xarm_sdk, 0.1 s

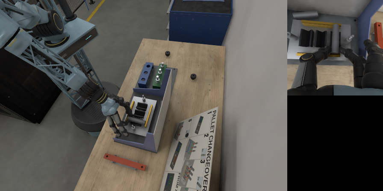R 702 -106 67, 57 16 -81, 35 -93 6, 18, tips 0 -22 175, 30 95 176, 0 19 177, -30 95 176. Camera 1067 -304 849, -41 38 -83, 79 61 -11
arm.set_servo_cartesian([701.8, -105.7, 66.6, 175.6, -35.9, 23.4])
arm.set_gripper_position(99)
arm.move_thumb(0.0, -21.8, 175.1)
arm.move_index(30.3, 94.8, 176.0)
arm.move_middle(0.0, 19.2, 176.8)
arm.move_ring(-30.3, 94.8, 176.0)

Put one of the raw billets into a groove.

arm.set_servo_cartesian([702.9, -105.3, 64.6, 175.9, -35.8, 23.3])
arm.set_gripper_position(104)
arm.move_thumb(0.0, -22.3, 175.0)
arm.move_index(30.3, 94.7, 176.0)
arm.move_middle(0.0, 20.2, 176.8)
arm.move_ring(-30.3, 94.7, 176.0)
